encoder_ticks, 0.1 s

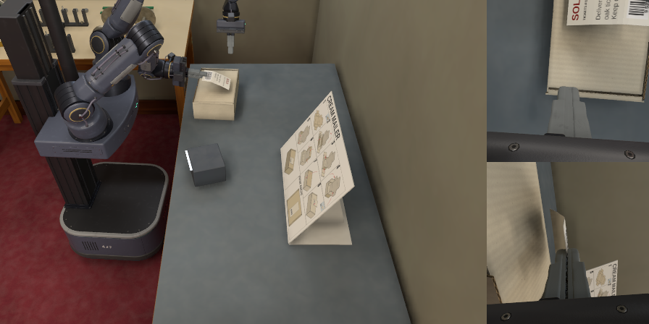R joints -30 62 27 117 45 -98 -129, 469 83 917, 99 0 -13, 13 0 99, 0. L joints -22 42 -44 66 26 81 -108, 565 210 956, -1 -31 -95, -100 1 0, 0. Torso joints 428. Base. Camera 708 -1362 1873, -4 71 -70, 100 6 0
1704,2755,2358,3379,2565,936,576,0,1792,2528,1547,2802,2343,2972,823,0,428,0,0,2048

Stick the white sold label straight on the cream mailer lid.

1705,2757,2357,3380,2563,936,578,0,1785,2529,1547,2807,2342,2966,828,0,428,0,0,2048
